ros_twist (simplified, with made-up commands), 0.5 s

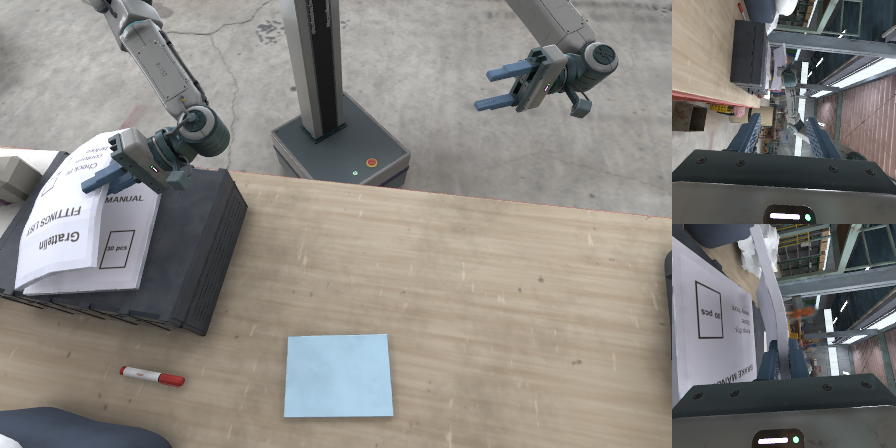R 357 -730 975, -15 -98 -13, -8 -12 99, 12. L 603 -45 973, -36 -93 0, 0 0 100, 60. Camera 868 -562 1433, -40 23 -89, 58 81 -5

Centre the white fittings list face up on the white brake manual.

right_twist: {linear: {x: -0.002, y: -0.003, z: -0.054}, angular: {x: 0.26, y: -0.18, z: -0.01}}
right_gripper: {position: 0.000}
left_twist: {linear: {x: 0.000, y: 0.000, z: 0.000}, angular: {x: 0.00, y: 0.00, z: 0.00}}
left_gripper: {position: 0.060}
